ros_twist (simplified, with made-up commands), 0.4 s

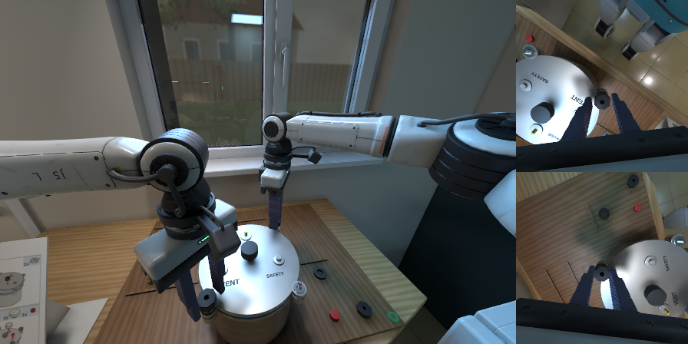R 548 -88 190, -1 -1 -100, -92 40 1, 31. L 356 67 189, 1 0 -100, -74 67 -1, 42. Base. Camera 162 -8 514, 91 -7 -41, -8 -100 0

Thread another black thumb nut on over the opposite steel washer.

right_twist: {linear: {x: 0.000, y: 0.000, z: -0.001}, angular: {x: 0.00, y: 0.00, z: -1.96}}
right_gripper: {position: 0.000}
left_twist: {linear: {x: -0.001, y: 0.000, z: -0.001}, angular: {x: 0.00, y: 0.00, z: 1.95}}
left_gripper: {position: 0.042}
cmd_vel: {linear: {x: 0.000, y: 0.000}, angular: {z: 0.000}}
